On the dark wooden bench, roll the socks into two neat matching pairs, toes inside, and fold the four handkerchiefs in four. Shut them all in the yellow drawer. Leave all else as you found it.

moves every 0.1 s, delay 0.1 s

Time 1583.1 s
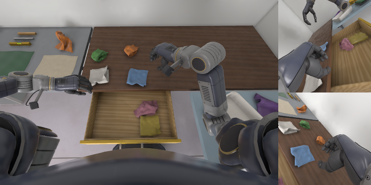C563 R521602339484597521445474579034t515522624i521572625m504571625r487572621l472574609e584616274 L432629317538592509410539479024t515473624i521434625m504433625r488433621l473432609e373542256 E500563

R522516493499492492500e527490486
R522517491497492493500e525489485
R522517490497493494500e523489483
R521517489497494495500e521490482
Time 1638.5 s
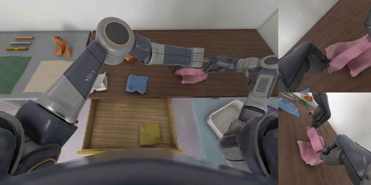C563 R595628351475595520427468560000t517542625i522549625m508552627r487547621l472549609e596611263 L555629358500600505491505401000t514460625i521449626m504454625r488453622l473451609e479549313 E500563

R493483503 L493483499503502500500
R493482503499501499500 L492482499503503500500
R492481504500502499500 L492481499503503499500e490483502
R491480505500502499500e506493505 L491479500503503499500e489483502
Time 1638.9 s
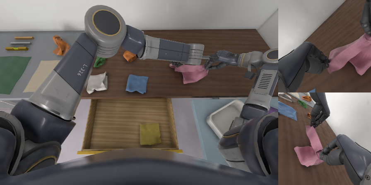C563 R592621353477595519427470562000t517542625i522549625m508552627r487547621l472549609e597609265 L552621358501600509487509401000t514460625i521449626m504454625r488453622l473451609e474542314 E500563

R491479505 L491479501502503499500e488485502
R491478506500501500500 L490479502502502500500e488488502
R490478507 L490478503503502500500e488487501
R490478508500501500500 L490477505503503499500
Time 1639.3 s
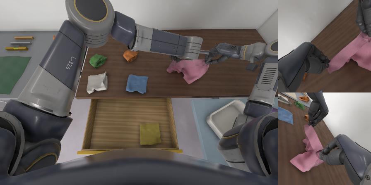C563 R589612356478596519428471563000t517542625i522549625m508552627r487547621l472549609e600605268 L549612359502599513484513402000t514460624i521449626m504454625r488453622l473451609e469535315 E500563

R489478509500502500500 L489478506502503499500
R490478510 L489479506502502500500
R490479511501501500500 L490480507503502500500
R490480510501502500500 L490480507503503499500
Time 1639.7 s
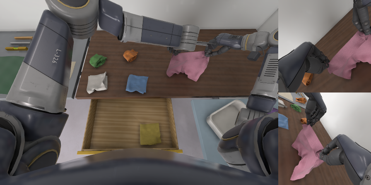C563 R585602360478596520429471565000t517542625i522549625m508552627r487547621l472549609e602601274 L544603362504599516480517403000t514460624i521449626m504454625r488453622l473451609e462530315 E500563

R491481510 L490481507503503499500e488489499
R491483510500501500500 L491483507502502499500
R491484510500501500500 L491485507502502499500e489498501
R492485510500502500500 L492485507503502499500e487503503
